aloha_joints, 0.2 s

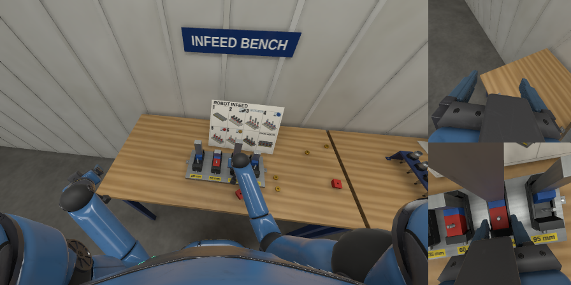R joints -15 2 102 -10 -82 23, 530 -135 79, 42 -7 -91, -15 -99 1, 49. L joints 43 -10 138 0 -75 4, 393 507 265, 58 55 -60, 71 -70 5, 94. Torso joints 783. Base. Camera 105 -2 851, 61 -2 -80, -3 -100 0
[0.750, -0.170, 2.401, -0.002, -1.302, 0.066, 1.00, -0.262, 0.043, 1.788, -0.176, -1.430, 0.400, 0.52, 0.783, 0.000, 0.000, 0.000]

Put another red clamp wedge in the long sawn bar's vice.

[0.751, -0.171, 2.403, -0.002, -1.302, 0.066, 1.00, -0.262, 0.003, 1.903, -0.155, -1.524, 0.332, 0.52, 0.783, 0.000, 0.000, 0.000]
